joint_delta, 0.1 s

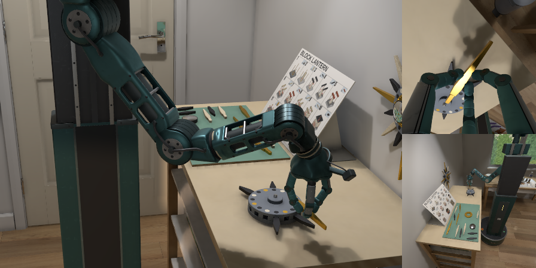R joints -59 33 83 26 -85 143, 303 469 86, -1 0 -100, 20 -98 -1, 17, tips 0 -20 152, 13 7 152, -14 8 152. Torso joints 724. Base. Camera 1344 -31 742, -90 21 -39, 22 98 2

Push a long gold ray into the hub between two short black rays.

R525499500495503496496t500502499i499498499m502499499 B500500500
